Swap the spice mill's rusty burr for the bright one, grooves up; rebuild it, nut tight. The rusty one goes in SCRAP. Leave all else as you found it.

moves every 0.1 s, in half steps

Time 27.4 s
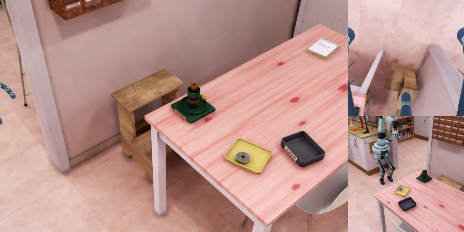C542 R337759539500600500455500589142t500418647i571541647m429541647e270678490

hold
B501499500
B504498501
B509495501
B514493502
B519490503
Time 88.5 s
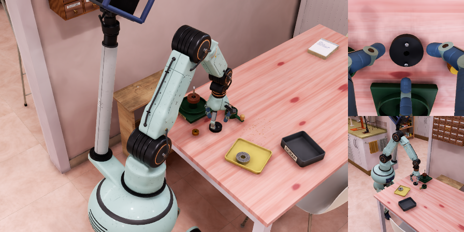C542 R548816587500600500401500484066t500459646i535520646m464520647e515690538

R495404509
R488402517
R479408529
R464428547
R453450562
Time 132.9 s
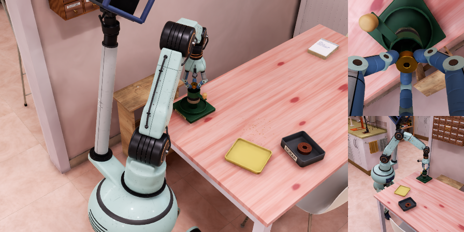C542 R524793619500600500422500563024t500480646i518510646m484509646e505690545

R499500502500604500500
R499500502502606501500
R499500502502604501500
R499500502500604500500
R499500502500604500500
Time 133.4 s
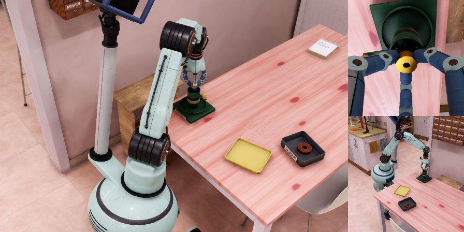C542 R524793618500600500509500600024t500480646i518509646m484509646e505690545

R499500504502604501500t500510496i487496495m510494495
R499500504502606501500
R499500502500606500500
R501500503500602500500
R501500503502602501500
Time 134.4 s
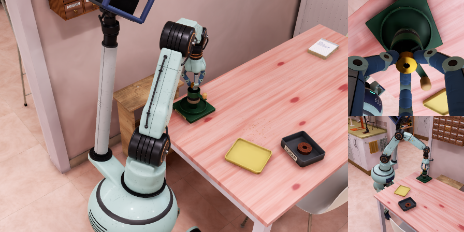C542 R524793618500600500589500454024t500480646i517510646m482509646e505690545

R502500501501604498500
R502500501501604498500
R502498501500604500500
R502500501500604500500
R503500499500596500500
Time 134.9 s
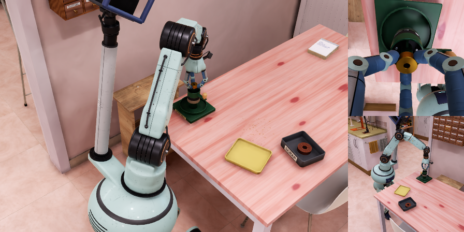C542 R524793619500600500511500401024t500481646i517510646m483510646e505690545

R501498498500562500500
hold
R501500498500504500500
Ri489493494m512495494
hold
Rt500507497i492495496m509496496
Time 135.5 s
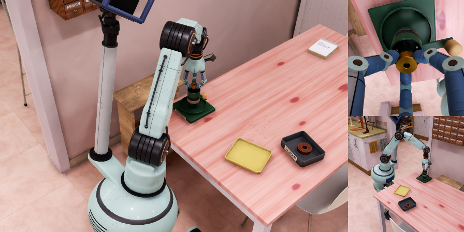C542 R524793619500600500492500400024t500481646i517510646m483509646e505690545

R500500500500496500500t500502499i497499499m503499499
R500500500500488500500t500499500i501501500m499501500
R501500498500452500500t500497500i502502500m497502500
R501500498500416500500t500497500i503502500m497502500
R500500500500398500500
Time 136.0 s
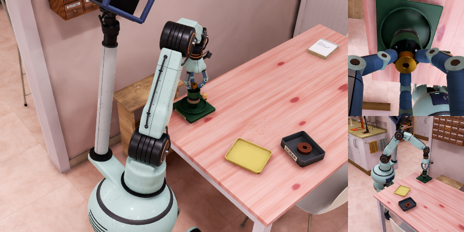C542 R524793618500600500536500407031t500477646i520512646m479511646e505690545

R499500502500396500500t500498500i501500500
R500500500500394500500t500498500i501500500m499501500
R500500500500396500500
R500500500500394500500
R500500500500394500500
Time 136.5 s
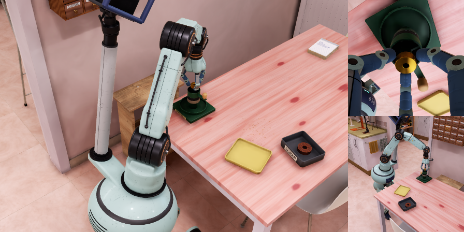C542 R524793619500600500598500478034t500475646i521513646m478512646e505690545

R500500500500396500500i501500500
R500500500500394500500
R500500500500394500500
R500500500500396500500
R502500501500396500500
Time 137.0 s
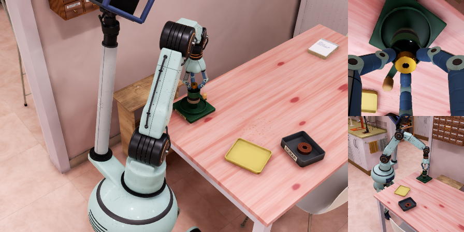C542 R524793618500600500572500570034t500475646i522513646m478512646e505690545

R502500501500396500500
R500500500500396500500
R498500499500396500500
R500500500500394500500
R500500500498394499500
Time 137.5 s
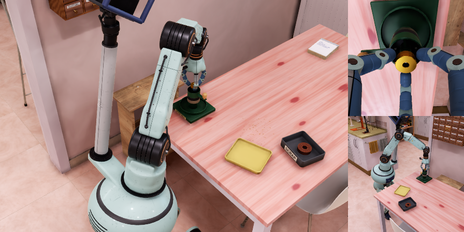C542 R524793618500600500481500598034t500475646i522513646m478512646e505690545

R500500500498394499500
R500500500500396500500
R500500500500396500500
R500500500500396500500
R500500500500396500500
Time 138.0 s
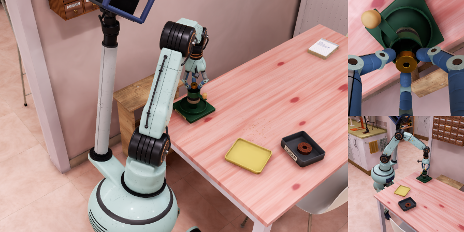C542 R524793619500600500407500538034t500475646i522513646m478512646e505690545

R500500500500396500500
R500500500500396500500
R500500500500394500500
R500500500500394500500
R500500500500394500500
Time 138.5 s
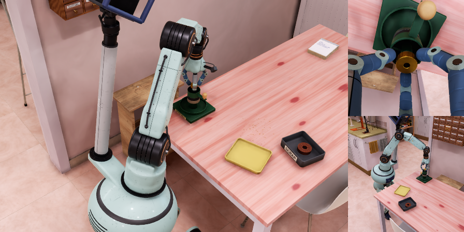C542 R524793619500600500417500444034t500475646i522513646m478512646e505690545

R500500500500396500500
R500500500500404500500
R500500500500440500500
R500500500500478500500
hold
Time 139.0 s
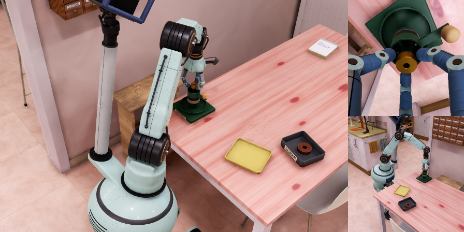C542 R524793619500600500461500408034t500475646i522513646m478512646e505690545

hold
Rt500504500i496498500m504498500
R500500500500504500500
R500500500500510500500t500504500m504498500
R500500500500522500500t500504500i496498500m504498500
R500500500500554500500t500504500i501500500m500501500
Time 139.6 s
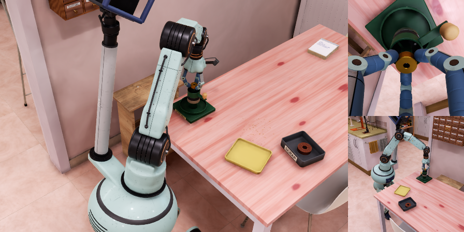C542 R524793618500600500453500412027t500480646i519511647m481511647e505690545

R500500500500586500500t500499500i499500500m501499500
R500500500500600500500t500503498i494497497m506495497
R500500500500604500500t500507496i489494495m511492494
R500500500500604500500t500510496i487493494m512493494
R500500500500604500500
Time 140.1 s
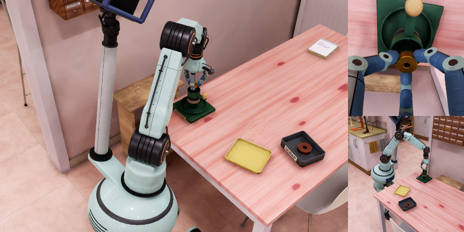C542 R524793619500600500402500482024t500480646i518509646m483510646e505690545

R500500500500604500500
R498500499500604500500
R498500499500604500500m510493495
R499500502500606500500
R499500502500604500500
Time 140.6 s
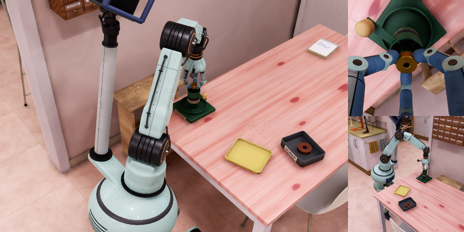C542 R524793618500600500430500572024t500480646i518509646m483510646e505690545

R499500502500604500500
R499500502500604500500
R499500502500604500500
R499500502502604501500
R499500502502604501500
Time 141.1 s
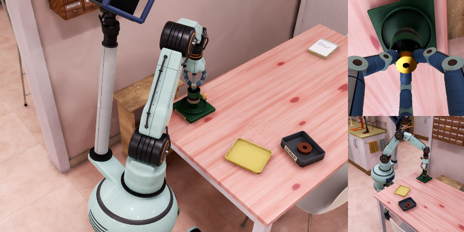C542 R524793618500600500520500598024t500480646i518509646m483509646e505690545

R499500502500606500500i489495495
R501500503500604500500
R501500503500604500500
R501500503500604500500
R501500503501604498500
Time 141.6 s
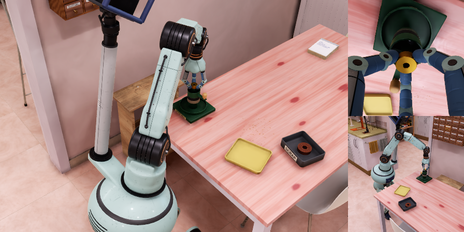C542 R524793618500600500593501538024t500480646i518509646m483509646e505690545

R501500503501604498500
R502500501502604501500
R502500501502604501500t500510495
R502500501500604500500
R502500501500604500500
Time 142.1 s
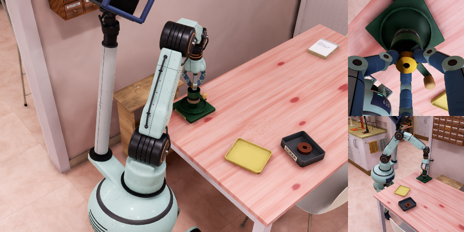C542 R524793618500600500583500444024t500480646i518509646m483510646e505690545

R502500501500604500500
R502500501500606500500
R502500501500604500500
R500500500500596500500
R500500500500562500500
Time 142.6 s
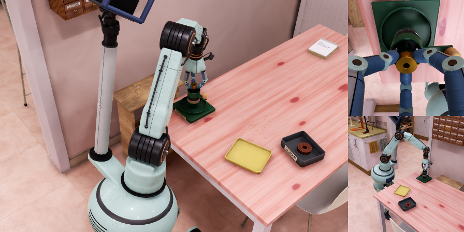C542 R524794619499600500502500400024t500480646i518509646m483510646e505690545

hold
Rt500507497i494496497m506496497
hold
Rt500505498i495497498m505497498
Rt500502499i498499499m502499499
R500500500500490500500t500499500i501500500m499500500
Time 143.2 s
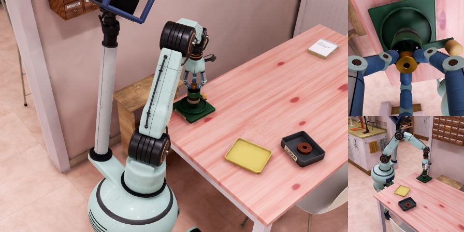C542 R524794619500600500493500400025t500480646i519510646m482510646e505690545

R500500500500452500500t500497500i502501500m497501500
R500500500501416498500t500497500i502501500
R500500500501400498500t500498500
R500500500500396500500m500501500
R502500501498394499500m499501500
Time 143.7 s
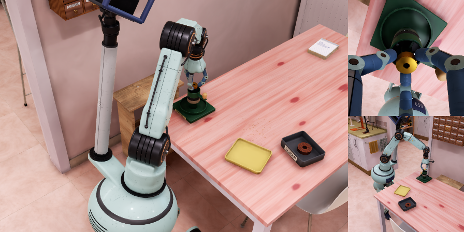C542 R524794619500600500568500427031t500477646i521511646m480511646e505690545

R502500501500394500500t500499500i501501500m499501500
R500500500500396500500
R501500498500396500500i501501500
R500500500500394500500t500499500m499501500
R500500500500394500500
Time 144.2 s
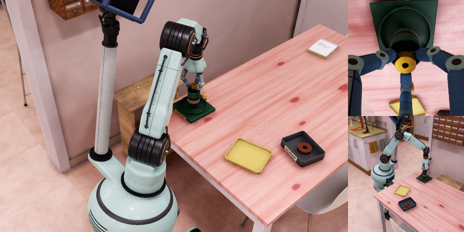C542 R524794619500600500599500517034t500475646i522512646m478512646e505690545

R500500500500396500500i500501500
R500500500500396500500
R500500500498396499500
R500500500498394499500
R500500500500394500500
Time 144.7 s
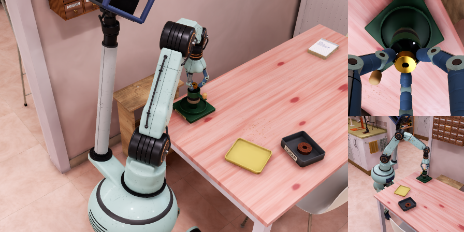C542 R524794619500600500540500592035t500475646i522513646m478513646e505690545

R500500500500396500500
R500500500500396500500
R500500500500396500500
R500500500500394500500
R500500500500396500500
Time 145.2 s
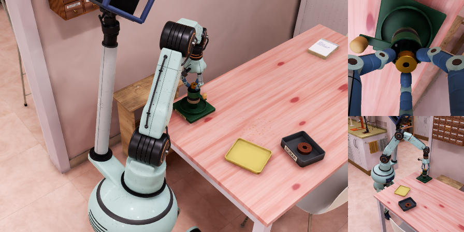C542 R524793618500600500445500584035t500475646i522513646m478513646e505690545

R500500500500396500500
R500500500500396500500
R500500500500394500500
R500500500501396498500
R500500500501394498500
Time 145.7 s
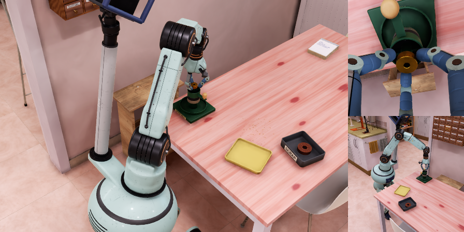C542 R524794618500600501400500501035t500475646i522513646m478513646e505690545

R498500499498394499500
R500500500498396499500
R500500500500396500500
R500500500500396500500
R500500500500402500500
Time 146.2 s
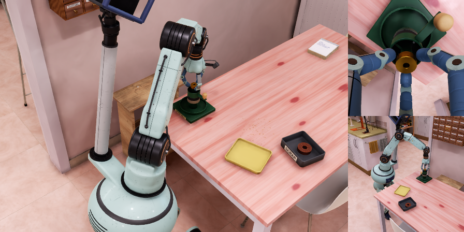C542 R524793618500600500444500417035t500475646i522513646m478513646e505690545

R500500500500438500500
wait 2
R500500500500500500500
hold
Rt500504500i496498500m504498500
hold
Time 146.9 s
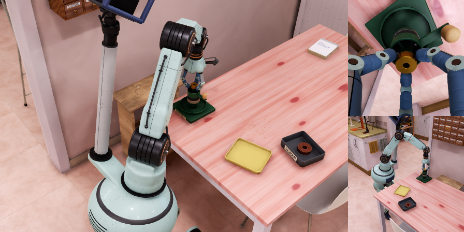C542 R524793618500600500460500408031t500477646i520512646m479512646e505690545

R500500500500504500500i496498500m504498500
R500500500500510500500t500504500i496497500m504498500
R500500500500522500500t500504501i501500500m500499500
R500500500500554500500t500499500i499499499m501499499
R500500500500586500500t500502498i493497497m506496497
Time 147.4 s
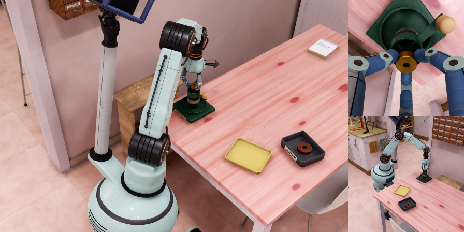C542 R524793618500600500434500425027t500479647i519510646m481511647e505690545

R500500500500600500500t500507496i489494495m511493495
R500500500500602500500t500510496i487494494m512492494
R500500500500604500500
R500500500500604500500
R500500500500602500500
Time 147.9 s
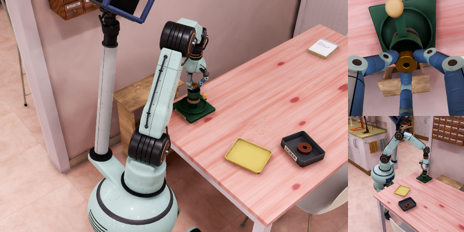C542 R524794618500600500401500512024t500480646i518509646m483510646e505690545

R500500500500604500500
R500500500500604500500m510493495
R500500500500602500500
R499500502500604500500
R499500502500604500500
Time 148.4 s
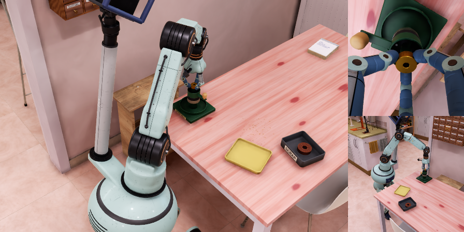C542 R524794618500600500454500589024t500480646i517509646m483510646e505690545

R500500500500604500500
R500500500502604501500
R499500502502606501500
R499500502500604500500
R499500502500602500500
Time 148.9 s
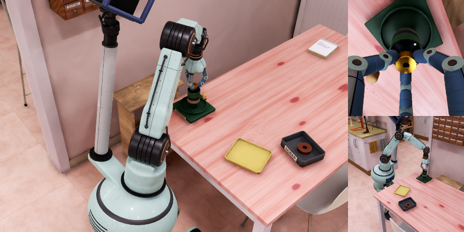C542 R524794618500600500548500588024t500480646i517509646m483509646e505690545

R499500502500602500500
R502500501500604500500
R502500501500604500500
R500500500500606500500
R499500502500604500500
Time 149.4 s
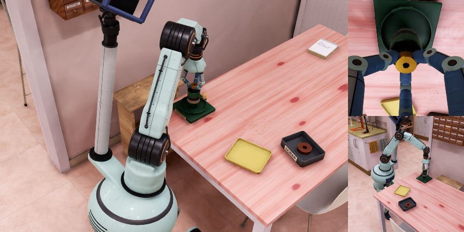C542 R524794618500600500600500509024t500480646i517509646m483509646e505690545

R499500502500604500500
R502500501501604498500
R502500501501604498500
R500500500500602500500t500510496i490495496m511494495
R500500500502604501500
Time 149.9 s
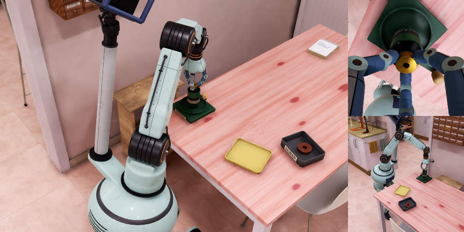C542 R524794618500600500564500423024t500480646i517510646m483510646e505690545

R502500501500604500500
R502500501500604500500
R500500500500598500500
R500500500500562500500
Ri489494495
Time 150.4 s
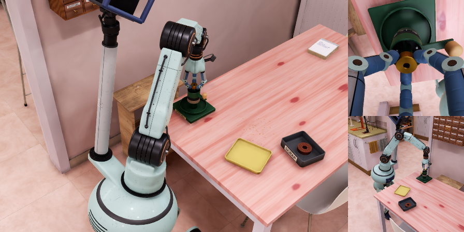C542 R524794619500600500493500400024t500481646i517510646m483510646e505690545

hold
hold
R500500500500498500500t500505498i494497498m506497498
R500500500500490500500t500500501i499500500m501500500
R500500500500454500500t500498500i502501500m498501500
R500500500500416500500t500496500i504502500m497502500
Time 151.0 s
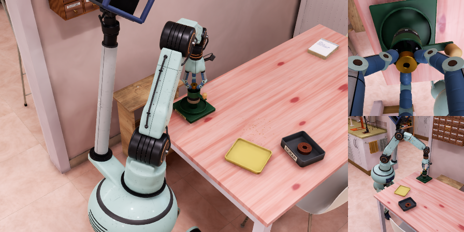C542 R524794619500600500508500400027t500479647i518511647m481510647e505690545

R500500500500398500500
R500500500500394500500
R500500500500396500500m499501500
R500500500500394500500t500499500i501500500
R500500500500396500500
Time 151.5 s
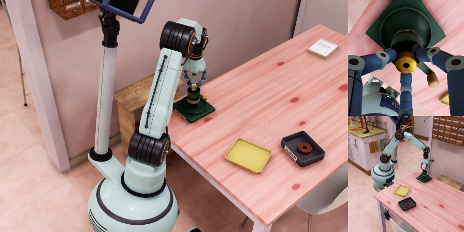C542 R524794619500600500587500451033t500476647i521513647m479512647e505690545

R500500500500396500500t500499500m499500500
R500500500500396500500
R502500501500394500500
R502500501500394500500
R500500500500396500500
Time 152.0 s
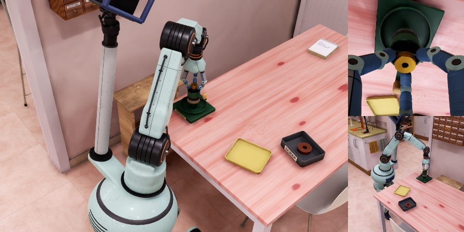C542 R524794619500600500589500546035t500475647i522512647m478512647e505690545

R500500500500396500500
R500500500500396500500
R500500500500394500500
R500500500500394500500
R500500500500396500500
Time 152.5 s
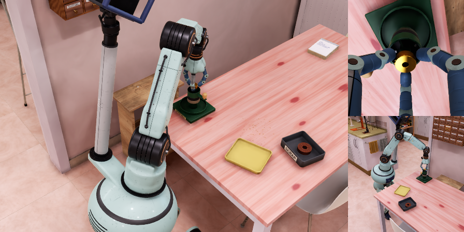C542 R524794619500600500511500599035t500475647i522512647m478512647e505690545

R500500500498396499500
R500500500498396499500
R500500500500394500500
R500500500500394500500
R500500500500396500500
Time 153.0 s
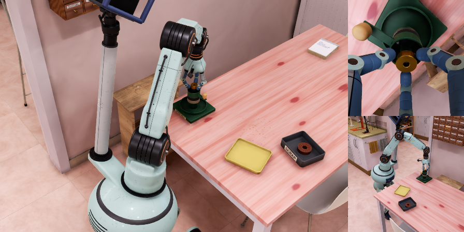C542 R524794619500600500423500564035t500475647i522512647m478512647e505690545

R498502499500394500500
R500500500500396500500
R500500500500396500500
R500500500500394500500
R500500500500394500500
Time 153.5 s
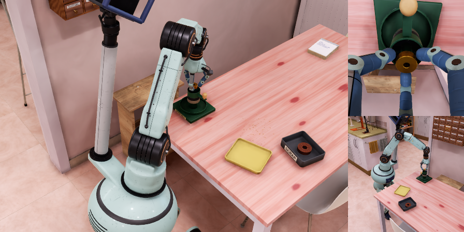C542 R524794619500600500404500471035t500475647i522512647m478512647e505690545

R500500500500396500500
R500500500500396500500
R500500500500402500500
R500500500500438500500
hold
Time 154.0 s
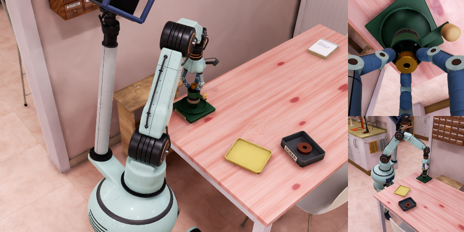C542 R524794619500600500459500409035t500475647i522512647m478512647e505690545

hold
hold
Rt500505500i495497500m505498500
R500500500500502500500
R500500500500510500500t500505500i495497500m505497500
R500500500500522500500t500505500i500500499m505497500
